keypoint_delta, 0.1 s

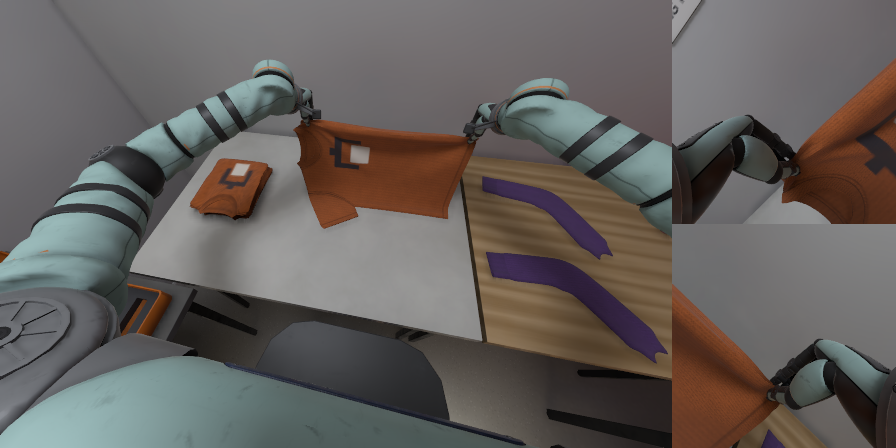R 335 364 494, 5 97 24, 19 -25 95, 1, tips 13 28 105, 18 42 105, 3 41 106. L -83 364 577, 5 97 25, -19 25 -95, 0, tips 12 -30 105, 18 -43 106, 2 -42 106. Base. Head 12 52. Camera 1388, -2 84 54, 100 2 0

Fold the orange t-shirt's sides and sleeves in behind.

R501478501504497514502497505t504534484i497479489m502489493 L500478500504497514502498505t504468483i497520489m502511493 E501499
